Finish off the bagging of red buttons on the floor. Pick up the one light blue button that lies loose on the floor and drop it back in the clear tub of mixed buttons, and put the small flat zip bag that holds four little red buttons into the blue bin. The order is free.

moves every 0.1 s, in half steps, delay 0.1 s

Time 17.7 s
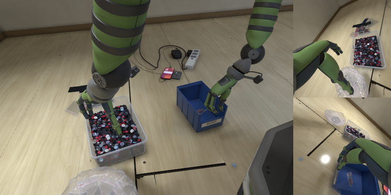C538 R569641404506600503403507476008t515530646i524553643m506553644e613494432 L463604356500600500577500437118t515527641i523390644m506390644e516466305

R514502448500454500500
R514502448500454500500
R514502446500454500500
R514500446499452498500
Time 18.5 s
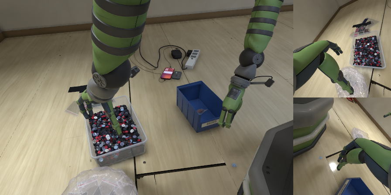C538 R574642386505600506431507428008t515530646i524553643m506553644e614499433 L463604356500600500577500437118t515527641i523390644m506390644e516466305

R516526436500452497500
R517540435500456497500
R518562432500466500500
R517584435500480500500
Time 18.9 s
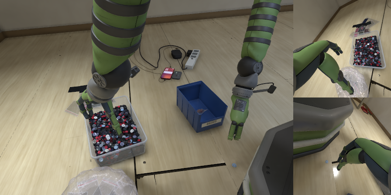C538 R576647375504600507452508412008t515530646i524553643m506553644e612505433 L463604356500600500577500437118t515527641i523390644m506390644e516466305

R514590446
R510582462
R506560479
R504538489
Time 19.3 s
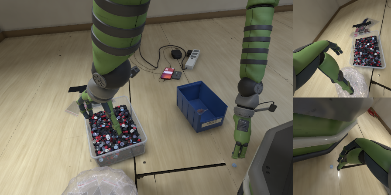C538 R579662366504600507458508410008t515530646i524553643m506553644e600517425 L463604356500600500577500437118t515527641i523390644m506390644e516466305

R502518496
hold
hold
hold
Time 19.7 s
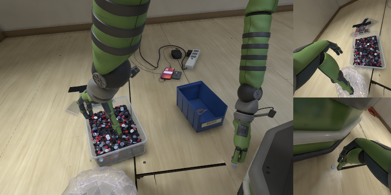C538 R579665366503600507458508410008t515530646i524553643m506553644e598522424 L463604356500600500577500437118t515527641i523390644m506390644e516466305

R503516495506500498500
R505536490512500492500
R504556489518500490500
R502562493519500489500
R502554496
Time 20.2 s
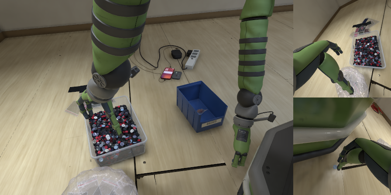C538 R580670365507599512458514410008t515530646i524553643m506553644e589523415 L463604356500600500577500437118t515527641i523390644m506390644e516466305

R502540499
R504528505500500500500
R504520507494500502500
R505512509487500506500
